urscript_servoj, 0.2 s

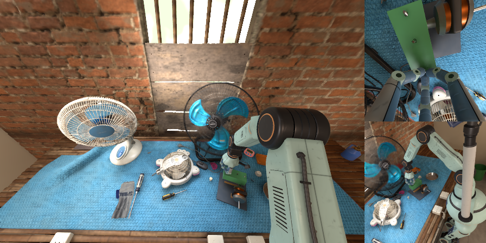R joints 8 41 101 2 32 -124, 492 -67 856, 0 0 -100, -42 91 0, 1, tips 0 -9 145, 7 6 145, -6 4 145. Torso joints 302. Base. Camera 57 211 1569, 80 1 -60, 1 -100 0
servoj([0.1316, 0.7107, 1.7693, 0.0292, 0.5635, -2.1602])
rq_move(253)
set_thumb([0.000, -0.009, 0.145])
set_index([0.007, 0.006, 0.145])
set_middle([-0.006, 0.004, 0.145])
set_torso([0.302])
set_base([0.000, 0.000, 0.0000])

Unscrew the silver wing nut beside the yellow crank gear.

servoj([0.1322, 0.7107, 1.7692, 0.0267, 0.5638, -2.5210])
rq_move(255)
set_thumb([0.000, -0.004, 0.143])
set_index([0.005, 0.002, 0.143])
set_middle([-0.003, -0.001, 0.142])
set_base([0.000, 0.000, 0.0001])
